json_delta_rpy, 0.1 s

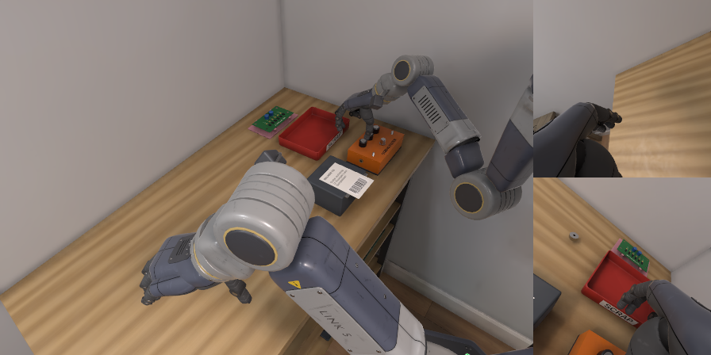R 400 -452 103, 0 0 -100, 91 -41 0, 65, tips 15 7 125, 24 86 125, 7 87 125, -10 40 66, -21 39 60. L 553 154 277, 0 0 -100, -100 0 0, 96, tips 15 12 123, 21 -106 124, 4 -106 125, -13 -107 122, -28 -104 102. Base. Camera 375 325 697, 26 -66 -71, -96 -28 -9

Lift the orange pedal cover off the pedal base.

{"right": {"position": {"x": -18.1, "y": -5.9, "z": 1.7}}}
